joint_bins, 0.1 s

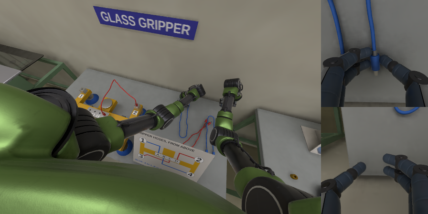R joints 4 32 70 -39 -93 -106, 665 -329 890, 0 0 -100, -11 99 0, 28, tips 0 -23 145, 12 22 146, -12 22 146. L joints -30 40 45 -36 -102 -66, 614 -14 817, 0 0 -100, 7 100 0, 12, tips 0 16 145, 12 -13 147, -12 -13 146. Torso joints 632. Base. Camera 97 19 1620, 47 16 -87, 31 -95 0

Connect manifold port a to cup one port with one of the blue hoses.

128 128 128 128 128 128 57 128 128 128 128 128 128 128 128 128 128 128 128 128 128 128 23 128 129 128 128 127 128 128 128 128 128 128 128 128
